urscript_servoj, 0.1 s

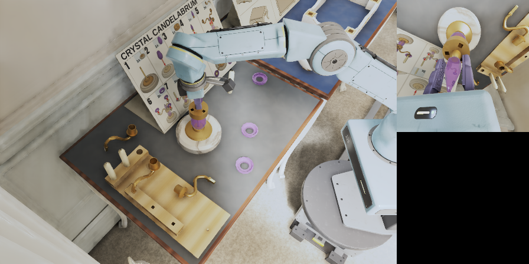R joints 7 53 13 44 -46 111 -36, 706 -22 184, -13 1 -99, -4 100 1, 34. Torso joints 425. Camera 708 526 878, 0 -55 -84, -100 1 -1
servoj([0.1148, 0.9222, 0.2308, 0.7694, -0.8032, 1.9417, -0.6230])
rq_move(136)
set_torso([0.425])

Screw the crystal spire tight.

servoj([0.1607, 0.8514, 0.3177, 0.9256, -0.8051, 1.7621, -0.9323])
